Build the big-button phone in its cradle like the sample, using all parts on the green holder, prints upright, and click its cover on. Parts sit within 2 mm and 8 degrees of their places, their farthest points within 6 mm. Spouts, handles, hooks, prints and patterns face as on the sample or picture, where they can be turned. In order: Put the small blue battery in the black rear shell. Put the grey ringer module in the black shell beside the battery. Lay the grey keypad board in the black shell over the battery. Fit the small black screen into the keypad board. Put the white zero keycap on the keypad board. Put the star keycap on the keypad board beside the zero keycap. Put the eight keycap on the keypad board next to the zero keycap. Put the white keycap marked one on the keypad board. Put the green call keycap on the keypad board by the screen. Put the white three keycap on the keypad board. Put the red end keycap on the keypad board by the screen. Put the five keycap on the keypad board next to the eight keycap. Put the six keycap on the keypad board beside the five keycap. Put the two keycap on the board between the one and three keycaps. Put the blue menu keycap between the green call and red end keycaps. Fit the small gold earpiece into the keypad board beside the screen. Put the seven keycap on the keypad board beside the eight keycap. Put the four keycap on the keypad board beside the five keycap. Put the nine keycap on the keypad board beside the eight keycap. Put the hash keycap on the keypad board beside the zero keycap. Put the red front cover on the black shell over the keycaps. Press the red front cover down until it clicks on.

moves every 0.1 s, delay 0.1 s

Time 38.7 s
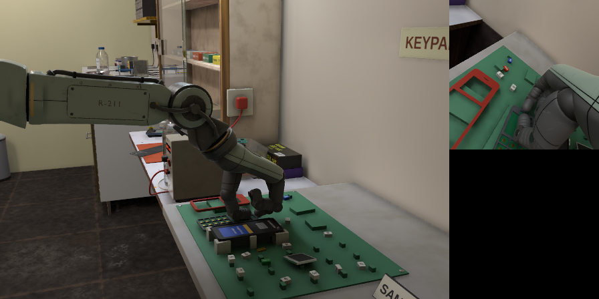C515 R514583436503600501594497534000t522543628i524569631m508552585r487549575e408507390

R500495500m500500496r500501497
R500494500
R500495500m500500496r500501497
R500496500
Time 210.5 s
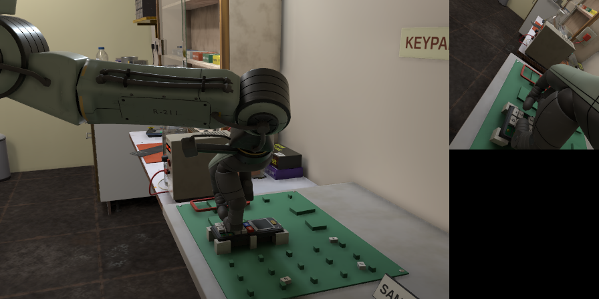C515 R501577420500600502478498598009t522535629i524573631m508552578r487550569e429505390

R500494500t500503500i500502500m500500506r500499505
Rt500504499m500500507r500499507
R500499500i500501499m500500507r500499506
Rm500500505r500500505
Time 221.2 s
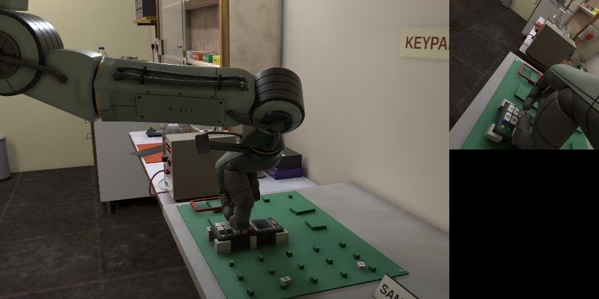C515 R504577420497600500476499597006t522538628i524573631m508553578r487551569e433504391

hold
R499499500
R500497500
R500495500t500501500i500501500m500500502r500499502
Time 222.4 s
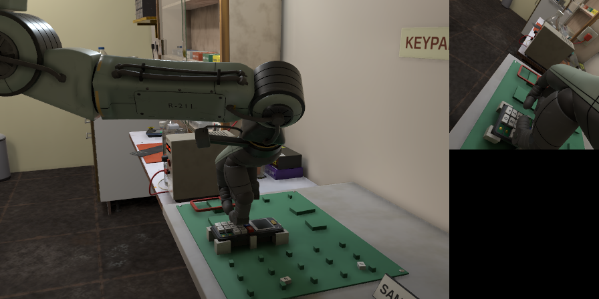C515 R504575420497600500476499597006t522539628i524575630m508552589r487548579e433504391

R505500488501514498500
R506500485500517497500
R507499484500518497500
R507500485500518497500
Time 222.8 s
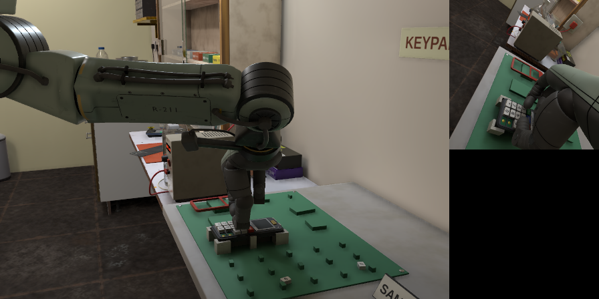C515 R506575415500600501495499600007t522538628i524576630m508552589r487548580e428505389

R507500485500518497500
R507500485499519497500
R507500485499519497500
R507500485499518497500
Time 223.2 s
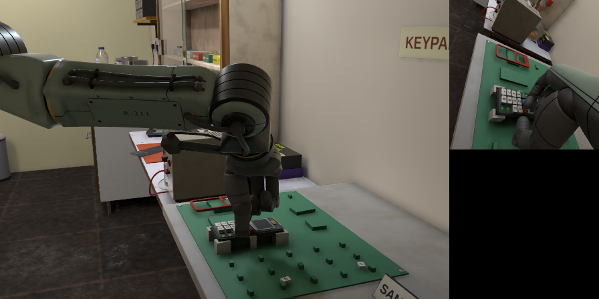C515 R509575409505600501524498597007t522538628i524576630m508552589r487548580e420506389

R507500485499518497500
R507500485498518497500
R506501486498518497500
R507500486498518497500
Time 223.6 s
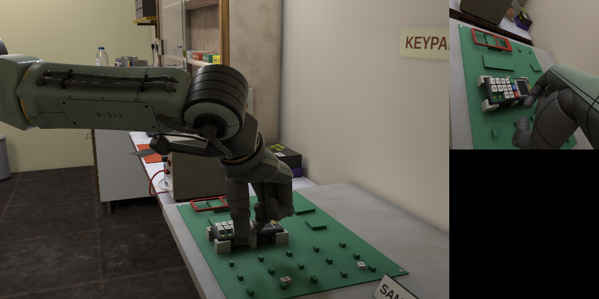C515 R513575402508600498549498587007t522538628i524576630m508552589r487548580e414507390

R507500485498519498500
R508500485498519497500
R507500486498518497500
R507500486498518498500
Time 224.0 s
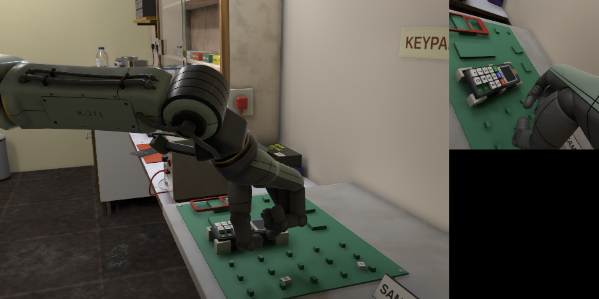C515 R516575395510599493572498569007t522538628i524576630m508552589r487548580e408507391

R508500486497518498500
R508501486497518498500
R508502486497518498500
R507503486497518499500
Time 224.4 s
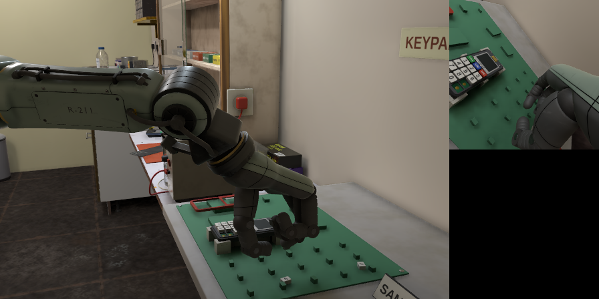C515 R520575388510599487588497547007t522538628i524576630m508552589r487548580e405506391

R505506490498513499500
R504508494498508499500
R502506497
hold
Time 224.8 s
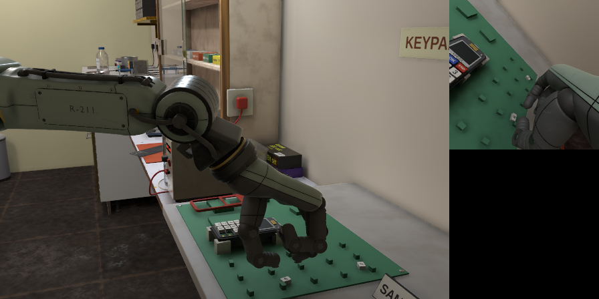C515 R522577384508598482596497528007t522538628i524576630m508552589r487548580e405506391

hold
hold
R499503502
R499506503500501500500
R499509503
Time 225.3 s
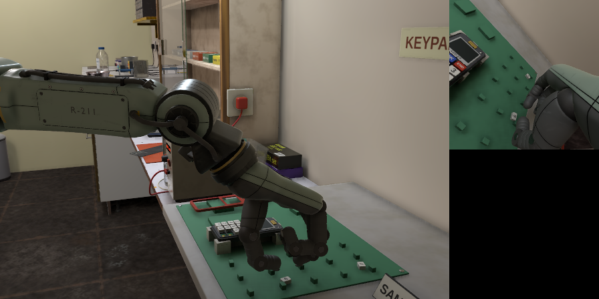C515 R522578384508598481596497527007t522538628i524576630m508552589r487548580e405506391

R500510501
R500509500
R500507499
R500504499
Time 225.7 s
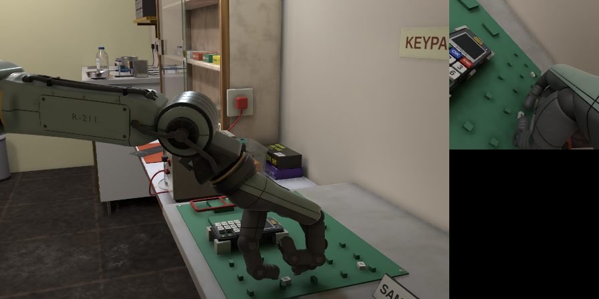C515 R522582384508598481596497527007t522538628i524576630m508552589r487548580e406507391

R500501500
hold
Rt500503500i500497500
Rt500505500i500495500
hold
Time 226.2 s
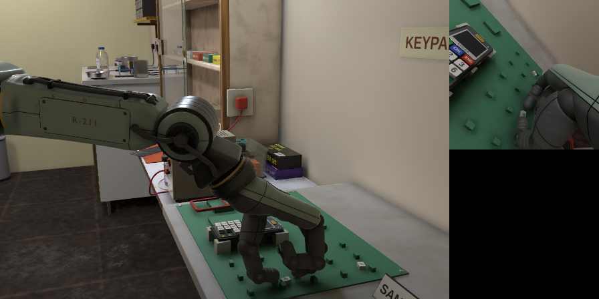C515 R522583384508598481596497527007t522538628i524575630m508552589r487548580e406507391

Ri501495500
Rt500502500i501495500
Rt500502500i501495500
Rt500500499i500499499
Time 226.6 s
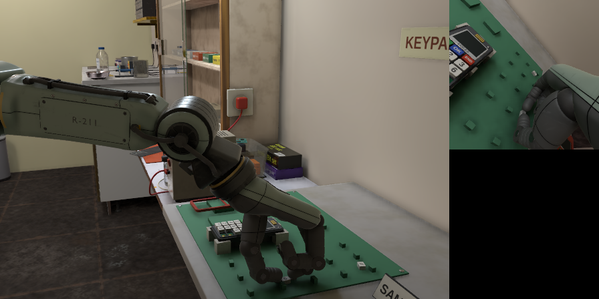C515 R522583384508598481596497527000t522542629i525569631m508552589r487548580e406507391

Rt500502498i500497498m500500497r500501497
R500500500m500500496r500500496
R500498500t501504498i501496498
R500496500m500500496r500500497
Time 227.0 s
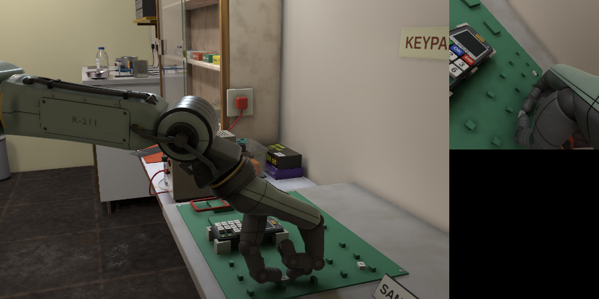C515 R522583384508598481596497527000t522542628i524568631m508552587r487549577e406507391

R500495500m500500496r500500497
R500495500m500500496r500500497
R500495501m500500496r500501497
R500496501
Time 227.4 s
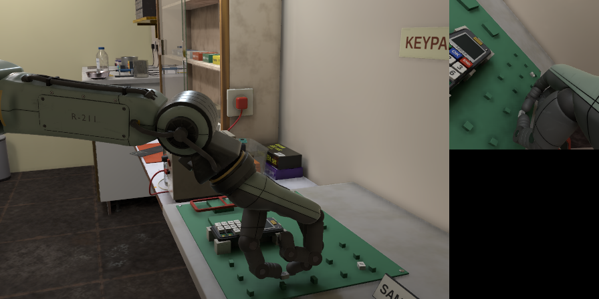C515 R522581384508598481596497527000t523542628i525568631m508552582r487549573e406507391

Rm500501497r500501498
Rr500501498
hold
hold
R499494501500498500500
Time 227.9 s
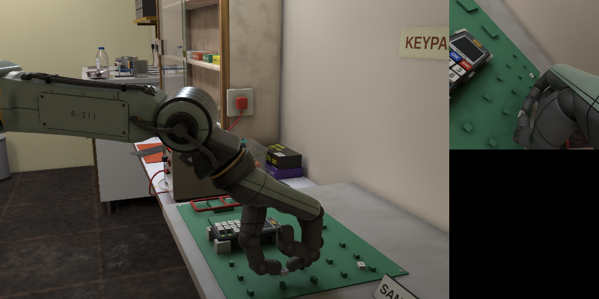C515 R522580385508598481596497527000t523542628i525568631m508553578r487550570e405506391

R498489502500495500500
R496487506500490500500
R493487510500485500500
R492490511500482500500
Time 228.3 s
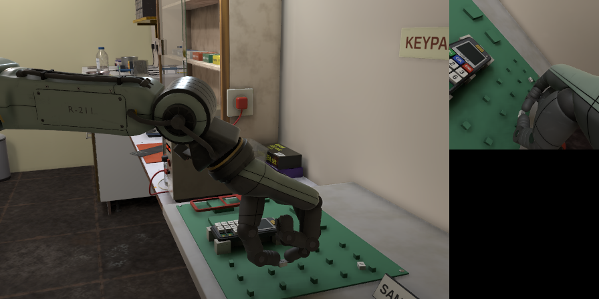C515 R521577386510598482594497534000t523542628i525568631m508553578r487550570e404506391

R491494511501481500500
R492497512501482500500
R492499512500482500500
R492500511500481501500
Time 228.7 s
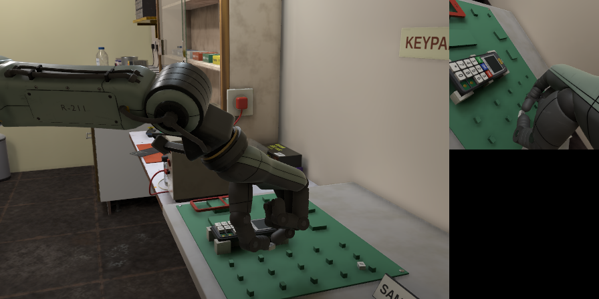C515 R517573391515598485581497559000t523542628i525568631m508553578r487550570e403506392

R491500511501481501500
R492500511501482500500
R492500511500482500500
R492500512500481501500
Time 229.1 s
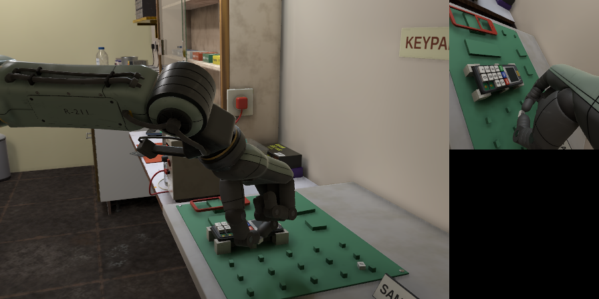C515 R514573396518598490561497579000t523542628i525568631m508553578r487550570e405506392

R492500512501481501500
R492500511501482500500
R492501511500482500500
R493500511500481500500
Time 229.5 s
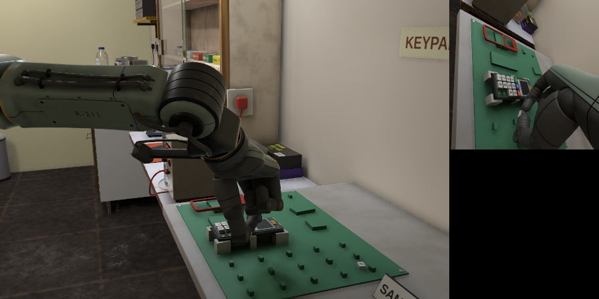C515 R510573402521598496536496593000t523542628i525568631m508553578r487550570e408507391

R493500511500481501500
R492500511501482501500
R492500511501482501500
R492501512500481501500
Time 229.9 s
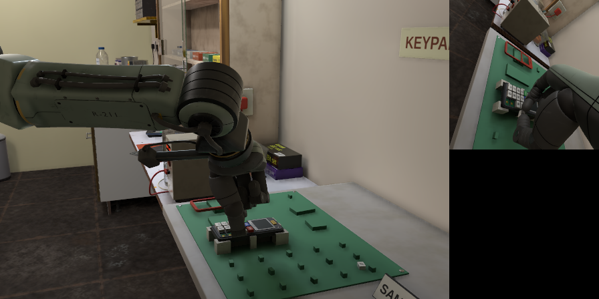C515 R507573407521598502508496600000t523542628i525568631m508553578r487550570e413507390

R493501511500482500500
R495505507500488500500
R497508504500493500500
R499505502
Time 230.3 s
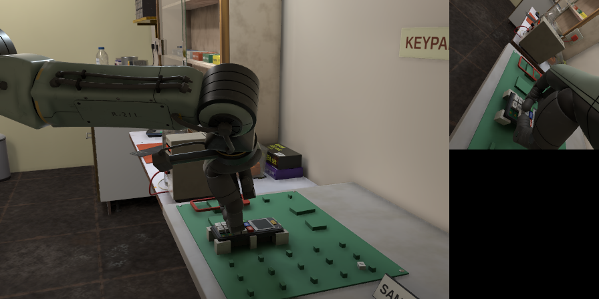C515 R504574412520598507484497599000t523542628i525568631m508553578r487550570e418506389

hold
R500500500
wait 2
R500501500
R501501500500499499500
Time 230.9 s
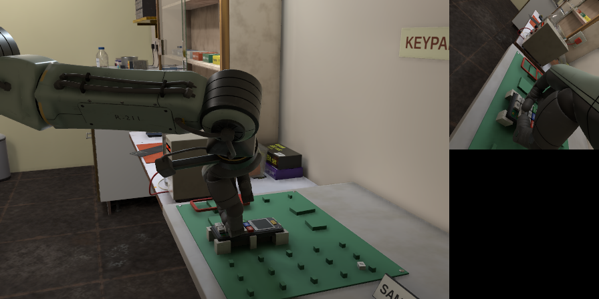C515 R503576412520598507481497598000t523542628i525568631m508553578r487550570e419506389

R501501500
R500502500
hold
Rt500503499i500497499
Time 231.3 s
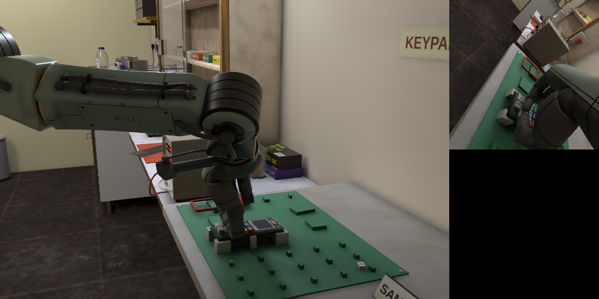C515 R504576412521598507480497598000t523542628i525568630m508553578r487550570e419506389

Rt500501500i500499500
Rt500499500i500501500
hold
Rt500499500i500502500
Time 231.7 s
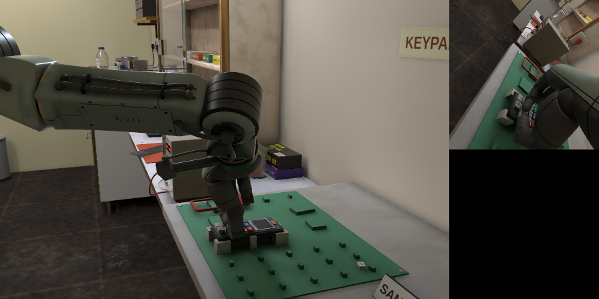C515 R504576412521598507480497598001t523541629i525569630m508553578r487550570e419506389

Rt500498500i500502500
Rt500497500i499504500
Rt500498500i499504501
hold
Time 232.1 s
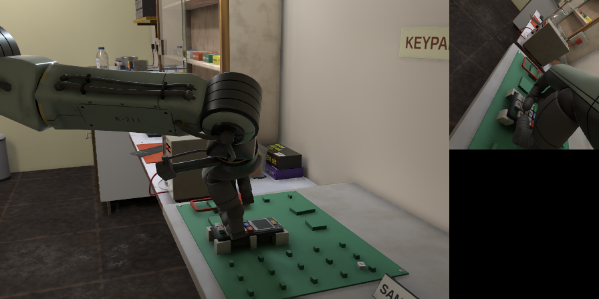C515 R504576412521598507480497598005t522539629i524572630m508553578r487550570e419506389

Ri500501500
R500500500
R500499500
R500497500i500501500m500500502r500499502
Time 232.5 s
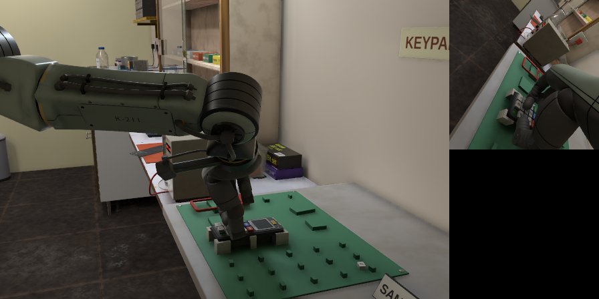C515 R504576412521598507480497598006t522538629i524573630m508553578r487550570e419506389

R499495499m500499506r500499505
R499494499m500499508r500499507
R500496500m500500507r500499506
Rm500500505r500499505
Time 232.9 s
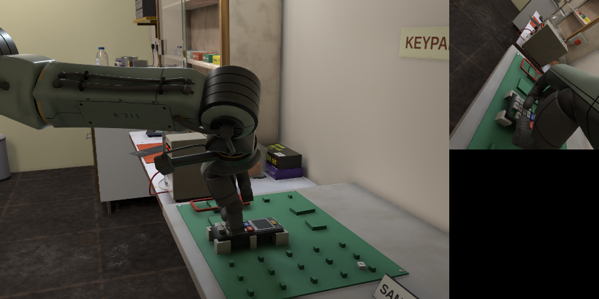C515 R503574412521598507480497598006t522538629i524574630m508552585r487549576e418506389

Rm500500503
Rm500500502
R501500500500501500500i500501500
R504500498500504500500
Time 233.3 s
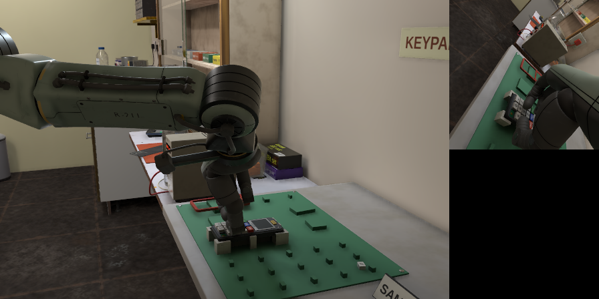C515 R503574412521598507480497598006t522538629i524574631m508552589r487548579e418506389

R508500496500508500500
R514500495500512500500
R518500494500515500500
R520499493500517500500
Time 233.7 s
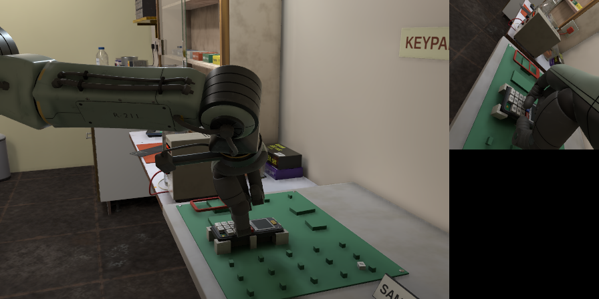C515 R508574410521598504494497600007t522538629i524575631m508552589r487548579e418506389

R520499492500518500500
R520500492500518499500
R520500493500518499500
R520500493500518500500
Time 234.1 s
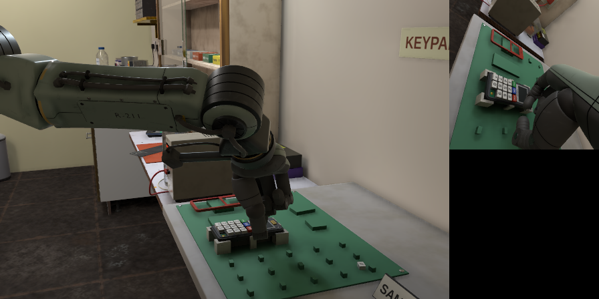C515 R517574406521598499522497598007t522538629i524575631m508552589r487548579e419506389

R521500493500518500500
R521500493500518500500
R521499493500518499500
R521499492500518499500
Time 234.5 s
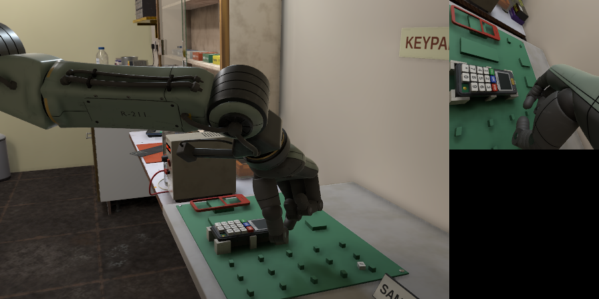C515 R526574403519598493548497588007t522538629i524575631m508552589r487548579e421506389

R520500492499518500500
R521500492499518500500
R521499493500518499500
R521499493500518499500
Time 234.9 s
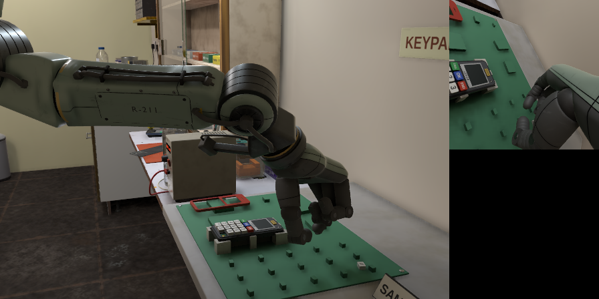C515 R536574399516598488570497571007t522538629i524575631m508552589r487548579e423506389

R521500492500518500500
R521500492500518500500
R520501492500518500500
R520502493499517500500
